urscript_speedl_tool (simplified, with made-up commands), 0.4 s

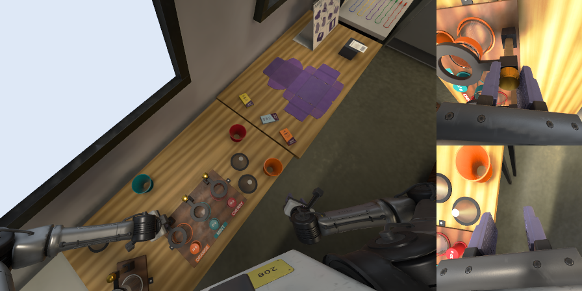R 316 734 40, 23 83 50, 91 0 -42, 40. L -240 780 -49, 1 100 0, -53 0 85, 26. Base. Head -20 69. Camera 962, 0 93 36, 100 0 0

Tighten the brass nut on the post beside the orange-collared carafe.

right: speedl(in_tool([0.000, 0.000, 0.000, 0.00, 0.00, 0.00]), a=5)
right: rq_move(147)
left: speedl(in_tool([0.000, 0.000, 0.000, 0.00, 0.01, 0.01]), a=5)
left: rq_move(158)
set_base([0.000, 0.000, 0.000])
set_head([0.00, 0.00])
